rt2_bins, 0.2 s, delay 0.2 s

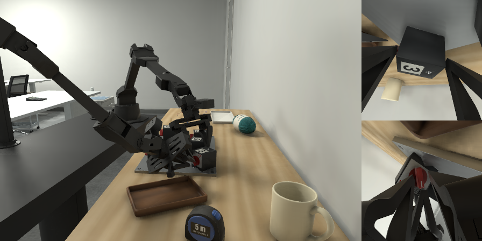R 484 -28 44, 53 71 -46, -73 10 -67, 20. L 505 32 64, 37 -31 -87, 64 77 0, 66. Camera 612 -714 341, -21 95 -24, 98 22 0

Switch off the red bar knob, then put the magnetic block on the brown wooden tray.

0 128 124 145 129 148 105 104 124 132 148 127 127 128 0
